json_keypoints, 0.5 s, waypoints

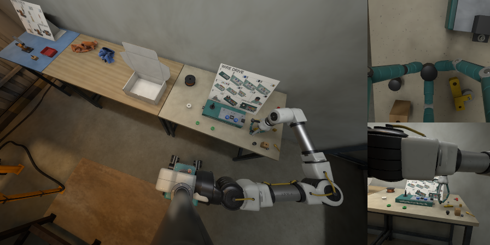R 463 -444 70, 0 0 -100, 83 -56 0, 20, tips 0 -17 198, 15 8 199, -14 8 199. Base. Camera 102 -13 956, 35 9 -93, 21 -98 -1
{"arm": {"points": [463.2, -445.0, 189.9, 446.7, -433.3, 70.0, 480.1, -455.6, 69.9], "thumb": [0.0, -16.6, 198.3], "index": [14.8, 8.0, 199.2], "middle": [-13.8, 8.1, 199.2]}, "base": [0.0, 0.0, 0.000]}

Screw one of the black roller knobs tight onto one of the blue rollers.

{"arm": {"points": [531.0, -302.8, 223.3, 518.1, -302.7, 103.3, 543.2, -302.7, 103.2], "thumb": [0.0, -2.8, 193.6], "index": [-7.2, -3.0, 190.2], "middle": [7.1, -3.1, 190.3]}, "base": [0.0, -0.1, 0.000]}
